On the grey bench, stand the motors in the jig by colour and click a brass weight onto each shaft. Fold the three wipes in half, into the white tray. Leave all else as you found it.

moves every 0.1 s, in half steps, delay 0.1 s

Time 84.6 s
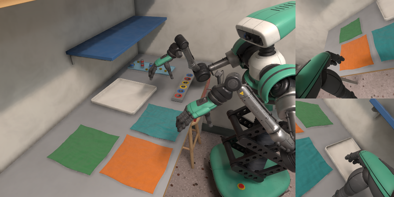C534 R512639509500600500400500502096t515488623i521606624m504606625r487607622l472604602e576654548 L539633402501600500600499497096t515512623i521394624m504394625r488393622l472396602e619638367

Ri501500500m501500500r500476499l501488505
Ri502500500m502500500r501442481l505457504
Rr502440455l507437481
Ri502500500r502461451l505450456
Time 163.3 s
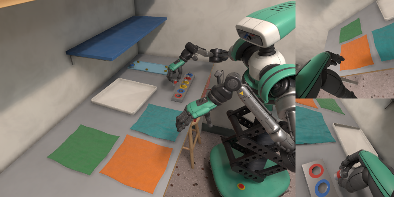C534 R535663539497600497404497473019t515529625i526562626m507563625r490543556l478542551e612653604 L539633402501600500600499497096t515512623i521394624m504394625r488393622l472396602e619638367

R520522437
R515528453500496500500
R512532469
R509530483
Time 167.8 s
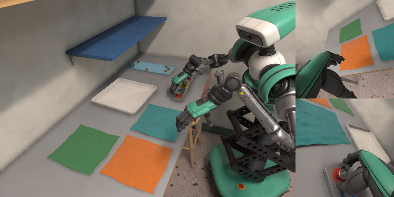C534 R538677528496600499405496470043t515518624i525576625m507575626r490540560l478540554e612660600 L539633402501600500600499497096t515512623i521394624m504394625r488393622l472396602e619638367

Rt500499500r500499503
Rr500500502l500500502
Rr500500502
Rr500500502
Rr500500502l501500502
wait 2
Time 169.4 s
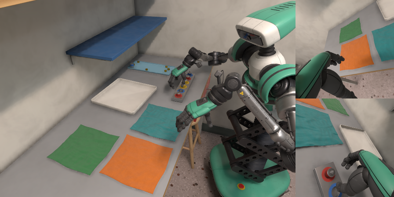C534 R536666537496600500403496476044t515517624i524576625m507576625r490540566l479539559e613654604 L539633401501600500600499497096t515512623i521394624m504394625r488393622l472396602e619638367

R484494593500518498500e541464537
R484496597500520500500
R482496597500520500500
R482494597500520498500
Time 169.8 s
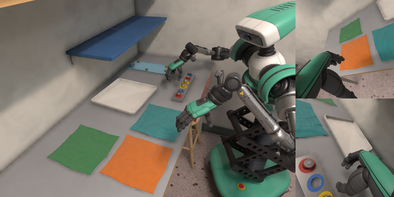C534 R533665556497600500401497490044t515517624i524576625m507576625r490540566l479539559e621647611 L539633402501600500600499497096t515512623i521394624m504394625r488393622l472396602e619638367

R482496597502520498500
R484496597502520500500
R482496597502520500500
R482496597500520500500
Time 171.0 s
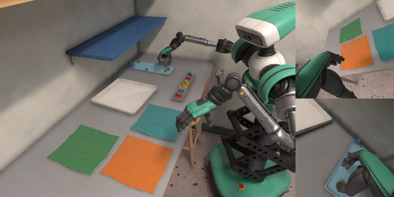C534 R521665616500600500405500532044t515517624i524576625m507576625r490540566l479539559e626639615 L539633402501600500600499497096t515512623i521394624m504394625r488393622l472396602e619638367

R484504597502524502500
R484504599502524502500
R484504599502524502500
R484504599502522502500
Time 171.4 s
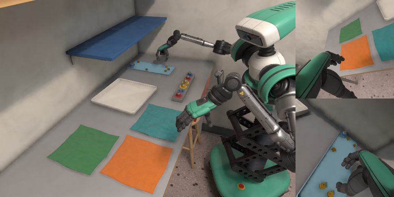C534 R518666635500600500412500547044t515517624i524576625m507576625r490540566l479539559e620640613 L539633402501600500600499497096t515512623i521394624m504394625r488393622l472396602e619638367

R484504599502522502500
R486504597502522500500
R486504591502522500500
R487502579502518502500
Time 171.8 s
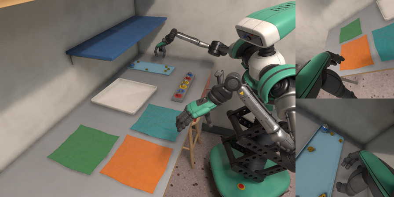C534 R514667655500600500420500560044t515517624i524576625m507576625r490540566l479539559e609639609 L539633402501600500600499497096t515512623i521394624m504394625r488393622l472396602e619638367

R490502563502516502500
R495502542
R496500526502506500500
R497498512502504500500
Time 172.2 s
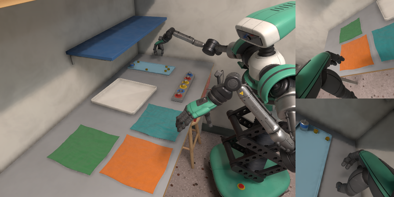C534 R512668666500600500425500567044t515517624i524576625m507576625r490540566l479539559e601634606 L539633402501600500600499497096t515512623i521394624m504394625r488393622l472396602e619638367

R498498504
hold
hold
hold
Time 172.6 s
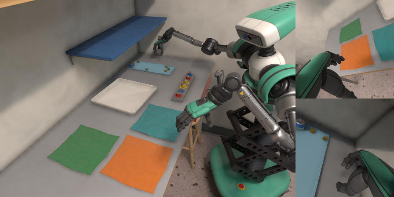C534 R512668667500600501426500568044t515517624i524576625m507576625r490540566l479539559e600634605 L539633402501600500600499497096t515512623i521394624m504394625r488393622l472396602e619638367

hold
R500498500
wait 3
B499498503
B498490512
R500498500 B496479525
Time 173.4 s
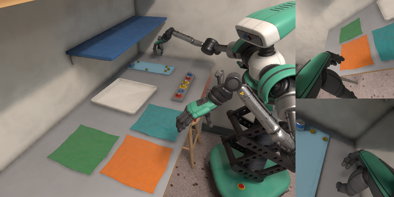C534 R510668666500600501426500567044t515517624i524576625m507576625r490540566l479539559e599634606 L540633401501600500600499498096t515512623i521394624m504394625r488393622l472396602e620638367

B494467539
B492458550
B491451558
B491448563
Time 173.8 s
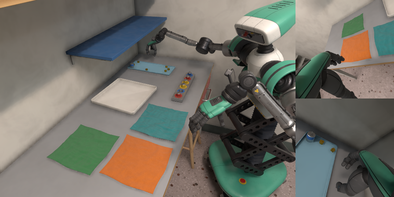C534 R491668661500600501418500557044t515517624i524576625m507576625r490540566l479539559e588634613 L556633402501600500599499511096t515512623i521394624m504394625r488393622l472396602e640638379

B491446566
B491447565
B491450561
B492457553
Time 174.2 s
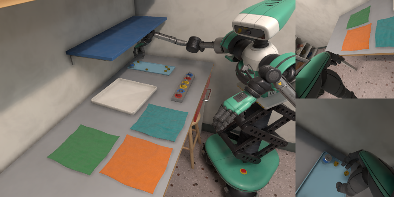C534 R467668649500600501409500541044t515517624i524576625m507576625r490540566l479539559e571634619 L577633407501600500596499529096t515512623i521394624m504394625r488393622l472396602e664638399

B493465542
B495475530
B497487516
hold
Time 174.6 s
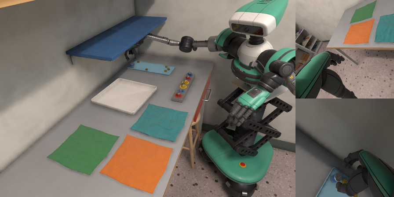C534 R455668642500600500405500532044t515517624i524576625m507576625r490540566l479539559e561634621 L587633411501600500593499538096t515512623i521394624m504394625r488393622l472396602e674638411

hold
hold
hold
hold
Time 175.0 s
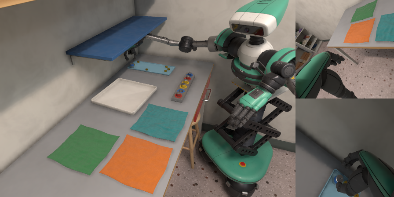C534 R456668641500600501405500532044t515517624i524576625m507576625r490540566l479539559e561634621 L587633410501600500593499538096t515512623i521394624m504394625r488393622l472396602e675638410

hold
hold
hold
R502502504
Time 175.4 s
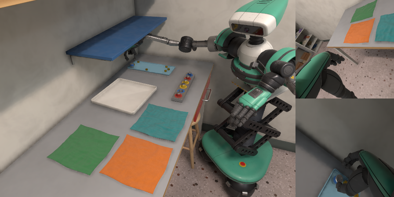C534 R456668642500600501405500532044t515517624i524576625m507576625r490540566l479539559e561634621 L587633410501600500593499538096t515512623i521394624m504394625r488393622l472396602e674638410

R505506510
R507514516
R507522516
R505530510
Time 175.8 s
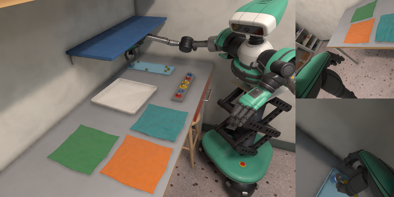C534 R457671644500600501405500532044t515517624i524576625m507576625r490540566l479539559e562635622 L587633410501600500593499538096t515512623i521394624m504394625r488393622l472396602e674638410

R502534504
R500534500
R500532500
R500524500
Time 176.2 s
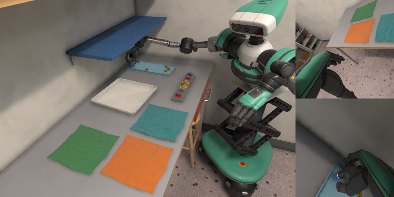C534 R457678645500600501405500532044t515517624i524576625m507576625r490540566l479539559e563637622 L587633410501600500593499538096t515512623i521394624m504394625r488393622l472396602e674638410

R502516502
hold
hold
R500500500
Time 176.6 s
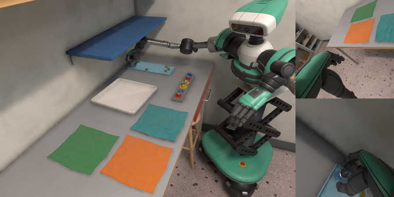C534 R457680645500600500405500532044t515517624i524576625m507576625r490540566l479539559e563638622 L587633410501600500593499538096t515512623i521394624m504394625r488393622l472396602e674638410

R500500500t500505500i500495500m500495500
hold
Ri500495500m500494500
Rt500504500i500495500m500494500
Rt500504500i500495500m500494500
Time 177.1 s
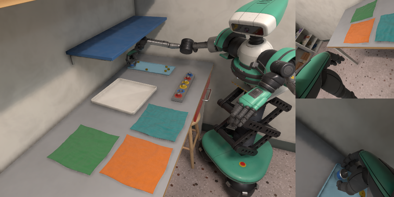C534 R457680645500600501405500532034t515522624i524571625m507570626r490540566l479539559e563638622 L587633410501600500593499538096t515512623i521394624m504394625r488393622l472396602e674638410

Ri500495500m500494500
Rt499504500i500495500m500494500
Rt499504500i500495500m500494500
Rt499500500i500495500m500499499
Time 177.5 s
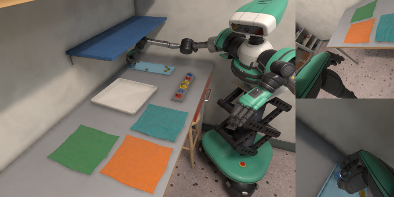C534 R457680645500600501405500532024t515525624i524565625m507564626r490540566l479539559e563638622 L587633410501600500593499538096t515512623i521394624m504394625r488393622l472396602e674638410

Ri500495500
Rt501509498i499497499m499495498r500500499
Rt502517496i499496498m499492498r500500497l500500498
Rt502517496i499495498m499492498
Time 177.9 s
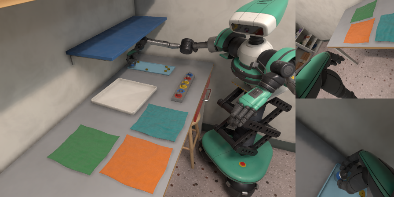C534 R457680645500600501405500532022t515525624i524562626m506562625r490540566l479539559e563638622 L587633410501600500593499538096t515512623i521394624m504394625r488393622l472396602e674638410

Ri499494498m500492497r500500497l501500497
Rr500500497
Rl501501498
Rt500515496r500500497l500500498
hold
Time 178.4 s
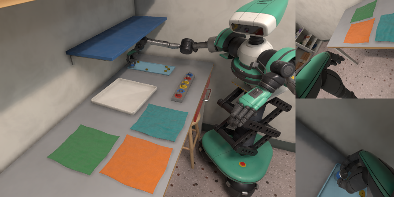C534 R457680645500600501405500532020t515527624i524563625m506562625r490540561l479540555e563638622 L587633410501600500593499538096t515512623i521394624m504394625r488393622l472396602e674638410

Rr500501497l500500498
R500498500
R500490500r500501497l500501498
R500480500
R500466500
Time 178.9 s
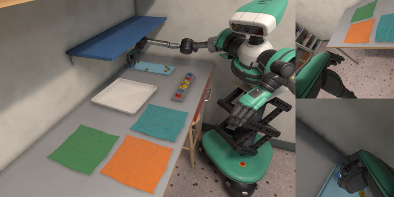C534 R457679645500600501405500532020t515527624i524563625m506562626r490541558l479540553e563637622 L587633410501600500593499538096t515512623i521394624m504394625r488393622l472396602e674638410

R502458500r500501499l500501499
R502462500i499493498m500491496
R502474500t501518495i499492498m499490496l500501499
R500486498t501520494i498491497m499489495r499501499
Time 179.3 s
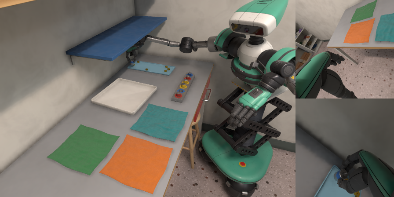C534 R457672645500600501405500532020t515527624i524563625m507562625r490542557l478541551e563635623 L587633410501600500593499538096t515512623i521394624m504394625r488393622l472396602e674638410

Rt501521494
hold
Rr500501500
hold
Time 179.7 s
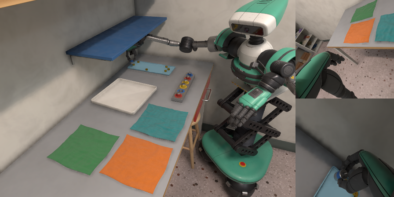C534 R457671645500600501405500532020t515527624i523562625m506561625r490543556l478542551e563635623 L587633410501600500593499538096t515512623i521394624m504394625r488393622l472396602e674638410

B501503496
B503513485
R500498500 B507527468
B512541451
B516552438
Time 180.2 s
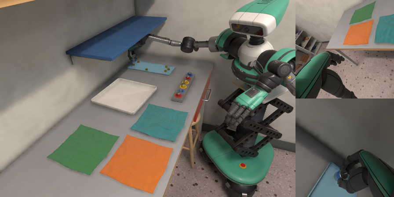C534 R464671650500600500407500538020t515527624i523562625m506561625r490543556l478542551e570635621 L581632409501600499595499532096t515512623i521394624m504394625r488393622l472396602e665638400

B519559430
B520562426
B519560427
B517555433
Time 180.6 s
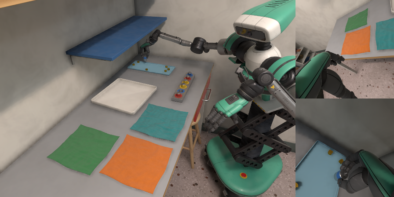C534 R491671661500600501417500555020t515527624i523562625m506561625r490543556l478542551e590635612 L558633401501600500599499513096t515512623i521394624m504394625r488393622l472396602e638638377

B514546444
B511534458
Rt500520494 B506520475
hold
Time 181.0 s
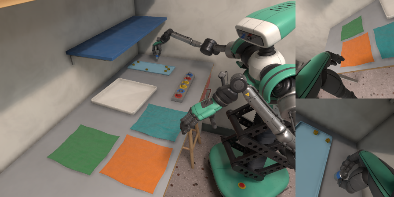C534 R511670666500600501426499567020t515527624i523562625m506561625r490543556l478542551e601635605 L539633399501600500600499499096t515512623i521394624m504394625r488393622l472396602e619638366

hold
hold
hold
hold
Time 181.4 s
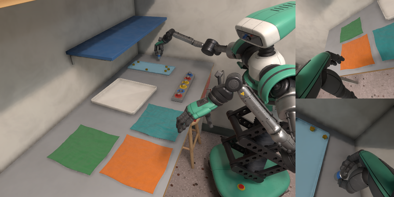C534 R513671668500600500426500567020t514527624i523562625m506562625r490543556l478542551e601635605 L539633401501600499600499498096t515512623i521394624m504394625r488393622l472396602e619638366

hold
hold
hold
hold
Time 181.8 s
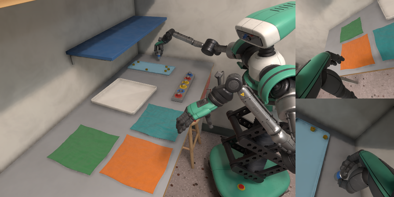C534 R512671667500600501426500567020t514527624i523562625m506562625r490543556l478542551e601635605 L539633400501600500600499498096t515512623i521394624m504394625r488393622l472396602e619638366

hold
R501496490500498500500
R504494476500494500500
R509494457500488500500
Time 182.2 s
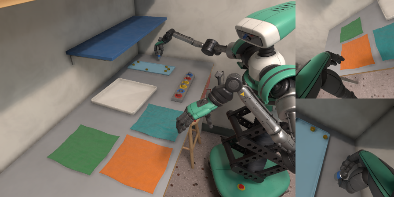C534 R512671666500600501425500567020t514527624i523562625m506562625r490543556l478542551e603636606 L539633400501600500600499498096t515512623i521394624m504394625r488393622l472396602e619638366

R512492443500486500500
R515490427500482500500
R519488415498478500500
R520488409498476498500
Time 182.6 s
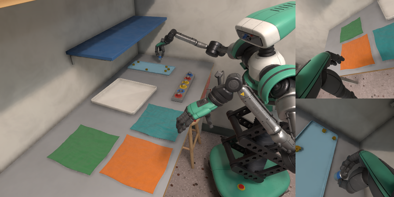C534 R515669654500600501419499559020t514527624i523562625m506562625r490543556l478542551e614641610 L539633400501600500600499498096t515512623i521394624m504394625r488393622l472396602e619638366

R520488407498476498500
R520488407498476498500
R520488407498476500500
R520486407498476500500
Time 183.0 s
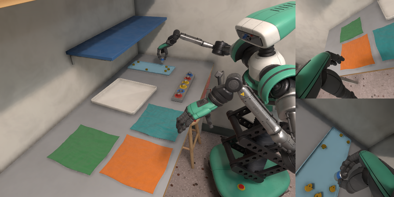C534 R520667636500600501411499545020t514527624i523562625m506562625r490543556l478542551e625640614 L539633400501600500600499498096t515512623i521394624m504394625r488393622l472396602e619638366

R520486407498476498500
R520488407498476498500
R520488407498478500500
R520488409498478500500
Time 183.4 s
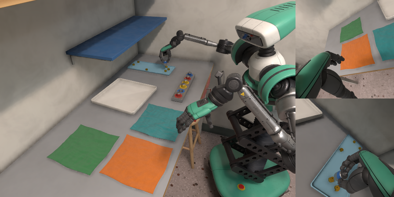C534 R525665618500600501405500530020t514527624i523562625m506562625r490543556l478542551e630639615 L539633400501600500600499498096t515512623i521394624m504394625r488393622l472396602e619638366

R520488409498476500500
R520490409498476498500
R518494409498478498500
R516496409498478500500
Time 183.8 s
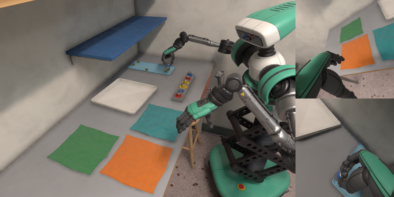C534 R529662600500600501401500514020t514527624i523562625m506562625r490543556l478542551e632640615 L539633400501600500600499498096t515512623i521394624m504394625r488393622l472396602e619638366

R516498409498478502500
R516498409500476502500
R516498409500478500500t500520494m500488495
R514500409500478500500
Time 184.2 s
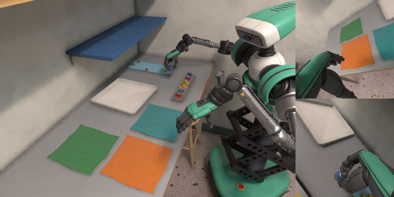C534 R532662581498600501400498498020t514527624i523562625m506562625r490543556l478542551e630641614 L539633400501600500600499498096t515512623i521394624m504394625r488393622l472396602e619638366

R514502409498478502500
R514500409498478502500
R516500411498478502500
R518502413500480502500
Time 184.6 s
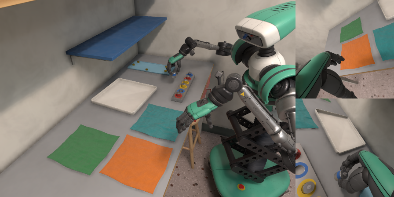C534 R535662562497600501401497483020t514527624i523562625m506562625r490543556l478542551e625644612 L539633400501600500600499498096t515512623i521394624m504394625r488393622l472396602e619638366

R523508418500482500500
R525512428500486500500
R528518440500490500500
R525526456498494500500
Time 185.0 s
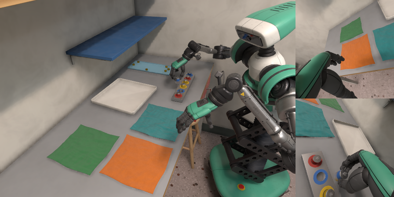C534 R540664547496600501404497472020t514527624i523562625m506562625r490543556l478542551e621649609 L539633400501600500600499498096t515512623i521394624m504394625r488393622l472396602e619638366

R520530473
R513530487
R508526493
R504518498
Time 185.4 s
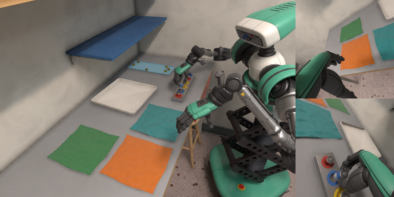C534 R544670542496600500404496471020t514527624i523562625m506562625r490543556l478542551e623651609 L539633400501600500600499498096t515512623i521394624m504394625r488393622l472396602e619638366

R502510500
hold
R500500500
hold
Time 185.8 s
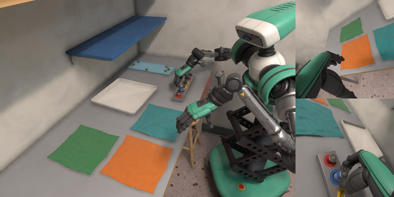C534 R544672541496600500404496471020t514527624i523562625m506562625r490543556l478542551e624651609 L539633400501600500600499498096t515512623i521394624m504394625r488393622l472396602e619638366

hold
R498500500502500500500
R496502498504500498500
R498506498
R500506498
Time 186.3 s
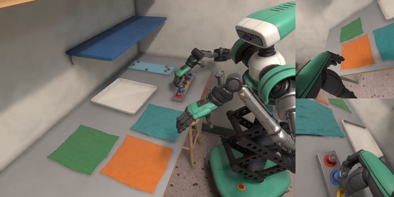C534 R543672541497600501404498470020t514527624i523562625m506562625r490543556l478542551e622652608 L539633400501600500600499498096t515512623i521394624m504394625r488393622l472396602e619638366

R500506500
R500506500
R500508500
R500508500
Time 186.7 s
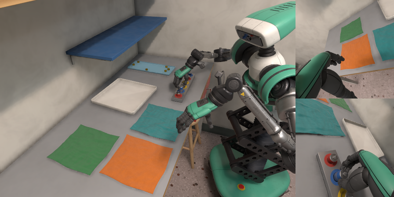C534 R543674541497600501404498470020t514527624i523562625m506562625r490543556l478542551e623652608 L539633400501600500600499498096t515512623i521394624m504394625r488393622l472396602e619638366

R500508502t502520494i499492498m500487494
R500508502
R500508500
R500508500
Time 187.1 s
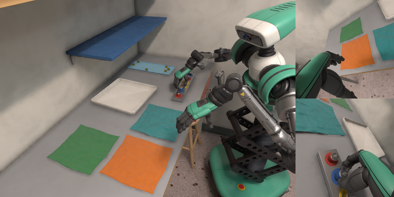C534 R543676541497600502404498471020t515527624i524562625m507561625r490543556l478542551e623652608 L539633400501600500600499498096t515512623i521394624m504394625r488393622l472396602e619638366

R500506500
R500504500
R500502500
hold
